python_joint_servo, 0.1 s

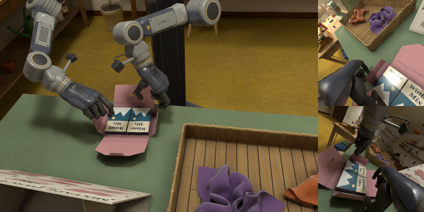R joints 80 57 -94 72 113 -59 -82, 476 -316 66, 14 23 -96, 52 81 27, 35, tips 15 13 111, 16 82 113, 6 43 74, -10 40 66, -22 40 59. L joints -41 51 -25 47 -3 -101 114, 457 -158 66, -8 -25 -96, -54 -80 25, 35, tips 16 -12 111, 16 -80 112, 6 -44 74, -10 -40 66, -21 -39 60. Torso joints 694. Base. Camera 1084 -184 661, -71 6 -70, 16 98 -8
right.servo_j([1.400, 0.995, -1.640, 1.260, 1.973, -1.031, -1.431])
right.gripper.move(0.035)
right.move_thumb(0.015, 0.013, 0.111)
right.move_index(0.016, 0.082, 0.113)
right.move_middle(0.006, 0.043, 0.074)
right.move_ring(-0.010, 0.040, 0.066)
right.move_little(-0.022, 0.040, 0.059)
left.servo_j([-0.715, 0.882, -0.440, 0.828, -0.049, -1.757, 1.994])
left.gripper.move(0.035)
left.move_thumb(0.016, -0.012, 0.111)
left.move_index(0.016, -0.080, 0.112)
left.move_middle(0.006, -0.044, 0.074)
left.move_ring(-0.010, -0.040, 0.066)
left.move_little(-0.021, -0.039, 0.060)
torso.move(0.694)
base.move(0.000, 0.000, 0.000)

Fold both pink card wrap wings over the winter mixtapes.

right.servo_j([1.380, 0.989, -1.652, 1.297, 1.953, -0.988, -1.384])
right.gripper.move(0.034)
right.move_thumb(0.016, 0.014, 0.111)
right.move_index(0.016, 0.081, 0.113)
right.move_middle(0.006, 0.044, 0.074)
right.move_little(-0.021, 0.040, 0.059)
left.servo_j([-0.760, 0.875, -0.461, 0.834, -0.083, -1.724, 2.071])
left.gripper.move(0.034)
left.move_thumb(0.015, -0.013, 0.112)
left.move_index(0.016, -0.079, 0.112)
torso.move(0.695)
